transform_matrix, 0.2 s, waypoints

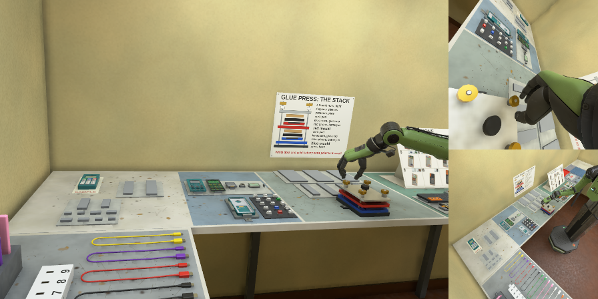R 417 -304 111, 2 -31 -95, 100 2 1, 30, tips 15 25 124, 21 71 126, 4 68 125, -13 69 122. Base. Camera 536 1051 478, 28 -93 -23, -95 -30 7
matrix: -0.012 1.000 0.017 0.417 0.951 0.017 -0.309 -0.304 -0.309 0.013 -0.951 0.111; gripper: 0.030; thumb: 0.015 0.025 0.124; index: 0.021 0.071 0.126; middle: 0.004 0.068 0.125; ring: -0.013 0.069 0.122
base: 0.000 0.000 0.000

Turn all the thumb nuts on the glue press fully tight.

matrix: -0.027 0.999 0.027 0.428 0.952 0.034 -0.305 -0.303 -0.305 0.017 -0.952 0.105; gripper: 0.029; thumb: 0.015 0.024 0.125; index: 0.021 0.069 0.126; ring: -0.013 0.069 0.121
base: 0.000 0.000 -0.001
